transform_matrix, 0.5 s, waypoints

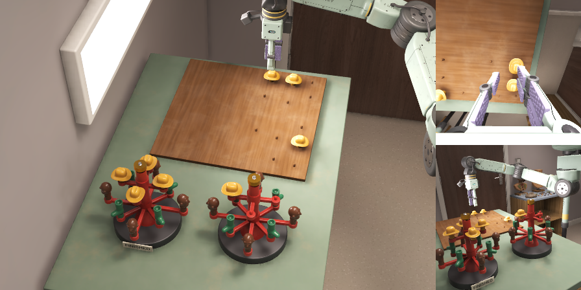R 732 -265 104, -1 1 -100, 19 -98 -1, 35. Base. Camera 300 1208 1320, 26 -65 -71, -93 -36 -2
matrix: 0.982 0.190 -0.006 0.732 0.190 -0.982 0.009 -0.265 -0.004 -0.010 -1.000 0.104; gripper: 0.035
base: 0.000 0.000 0.000

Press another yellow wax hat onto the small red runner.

matrix: 0.982 0.191 -0.002 0.736 0.191 -0.982 0.000 -0.285 -0.002 0.000 -1.000 0.089
